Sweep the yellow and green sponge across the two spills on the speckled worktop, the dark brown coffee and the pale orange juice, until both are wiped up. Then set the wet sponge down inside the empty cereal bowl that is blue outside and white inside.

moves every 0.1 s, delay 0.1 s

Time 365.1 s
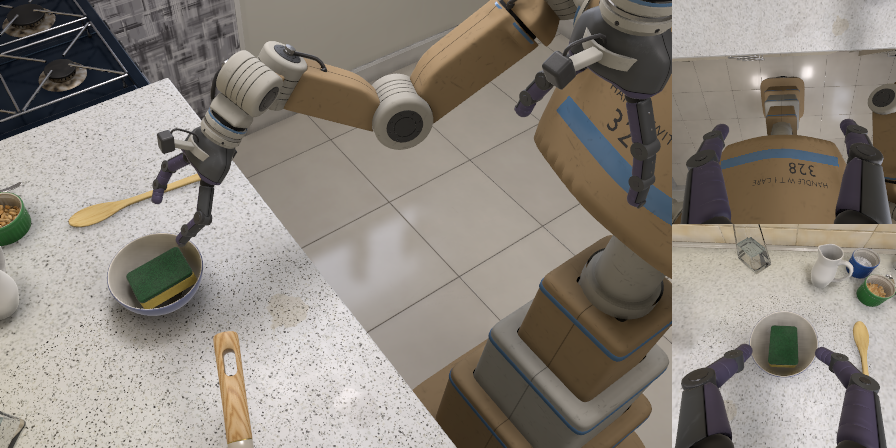C551 R439677397445577466448500585074t500454646i500545646e525658434 L559606361500600500445500584126t500575646i500426647e624547342

hold
hold
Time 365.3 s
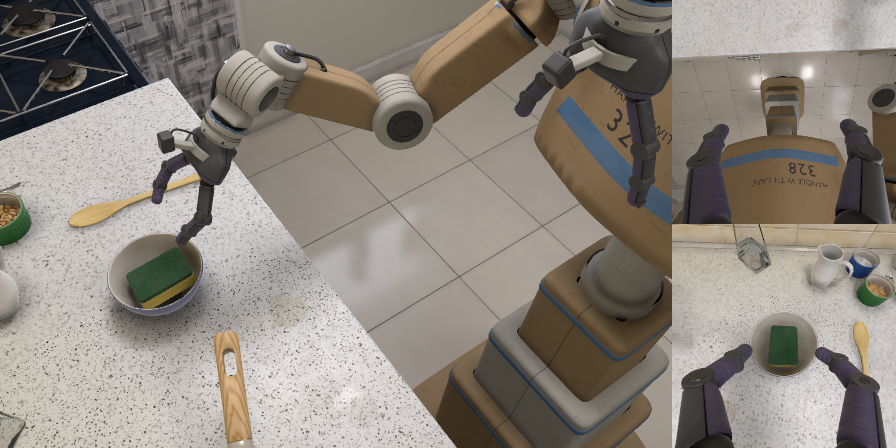C551 R439677397445577466448500585074t500454646i500545646e525658434 L559606361500600500445500584126t500575646i500426647e624547342

hold
hold
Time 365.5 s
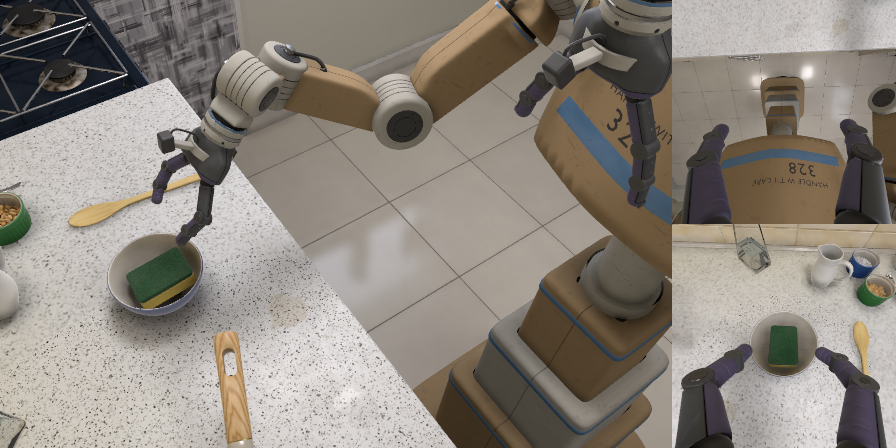C551 R439677397445577466448500585074t500454646i500545646e525658434 L559606361500600500445500584126t500575646i500426647e624547342

hold
hold
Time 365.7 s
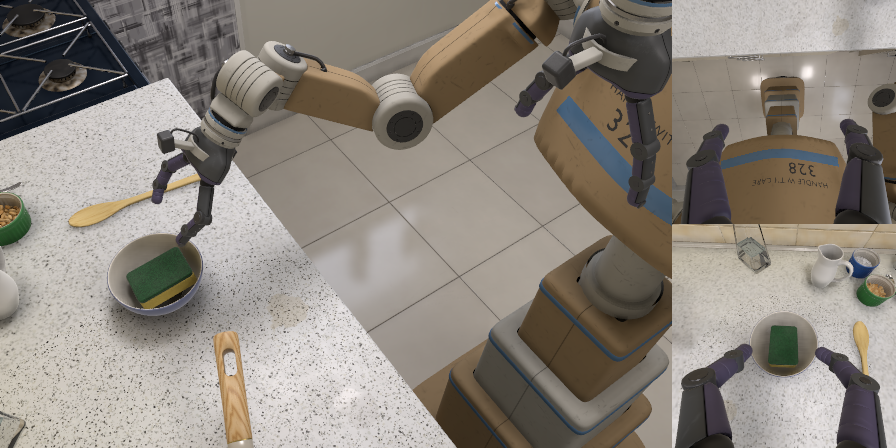C551 R439677397445577466448500585074t500454646i500545646e525658434 L559606361500600500445500584126t500575646i500426647e624547342

hold
hold
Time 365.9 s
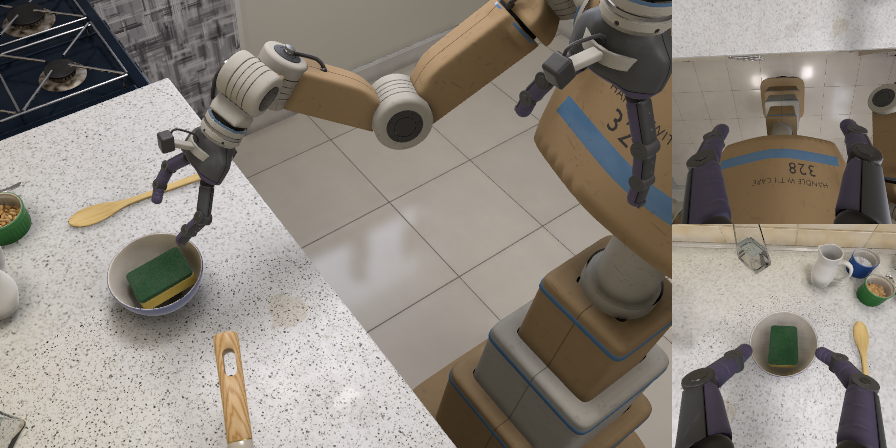C551 R439677397445577466448500585074t500454646i500545646e525658434 L559606361500600500445500584126t500575646i500426647e624547342

hold
hold
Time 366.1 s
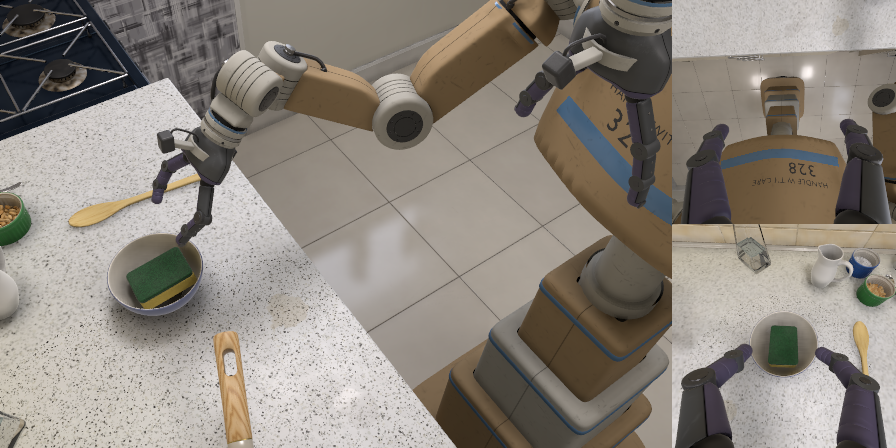C551 R439677397445577466448500585074t500454646i500545646e525658434 L559606361500600500445500584126t500575646i500426647e624547342

hold
hold
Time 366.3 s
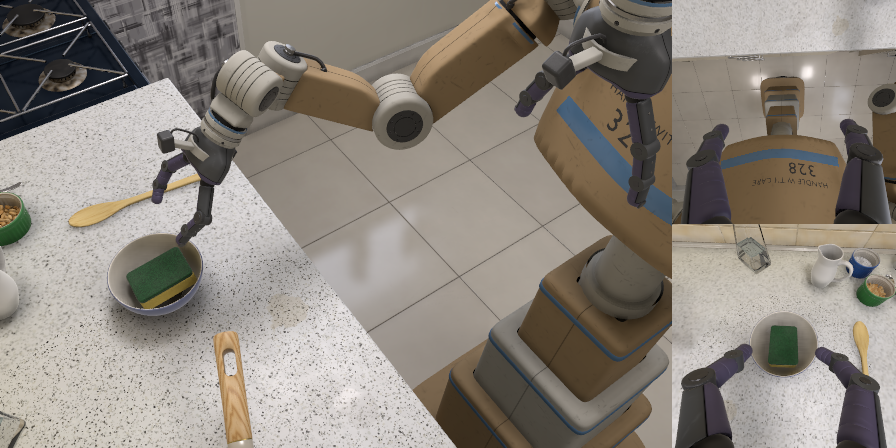C551 R439677397445577466448500585074t500454646i500545646e525658434 L559606361500600500445500584126t500575646i500426647e624547342

done
